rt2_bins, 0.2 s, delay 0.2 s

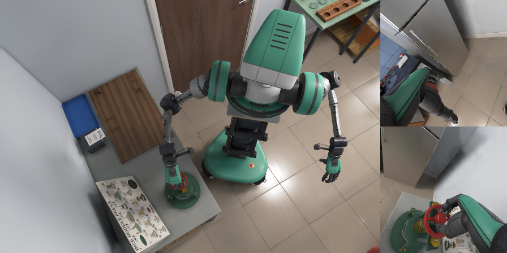R 465 -328 313, 1 -1 -100, 93 36 0, 23, tips 16 28 124, 24 66 125, 6 66 125, -10 43 56, -22 42 51. L 226 441 121, -1 -1 -100, -98 -18 2, 96, tips 15 12 123, 21 -101 126, 4 -106 126, -13 -107 122, -28 -104 102. Base. Camera 689 -150 1609, -37 -12 -92, -20 98 -5

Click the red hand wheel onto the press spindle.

0 128 128 124 128 128 128 236 128 128 128 128 128 128 128 128 128 128 128 128 128 128 128 128 128 128 128 128 128 0 128 128 128 128 128 128 128 128 128 128 128 128 128 128 128 128 128 128
